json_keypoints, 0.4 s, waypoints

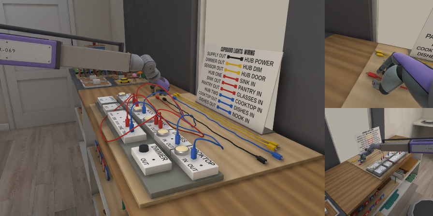R 889 138 886, 1 55 -83, 98 -19 -11, 6, tips 15 30 122, 15 66 123, 6 36 87, -9 31 78, -18 32 70. Base. Camera 224 -963 1212, 51 81 -30, 84 -54 -1
{"arm": {"points": [887.8, 72.3, 986.6, 876.4, 140.9, 887.9, 902.2, 136.0, 885.0], "thumb": [14.8, 29.6, 121.7], "index": [15.4, 65.8, 122.5], "middle": [6.2, 36.4, 86.6], "ring": [-8.9, 31.2, 78.3], "little": [-18.5, 32.2, 70.2]}, "base": [0.0, 0.0, 0.000]}

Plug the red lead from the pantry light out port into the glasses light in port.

{"arm": {"points": [898.5, 81.9, 980.7, 885.7, 150.8, 882.4, 911.6, 146.1, 879.3], "thumb": [14.9, 29.4, 121.7], "index": [15.0, 65.3, 122.2], "middle": [6.1, 36.4, 86.6], "ring": [-9.0, 31.4, 77.3], "little": [-17.9, 32.1, 70.9]}}
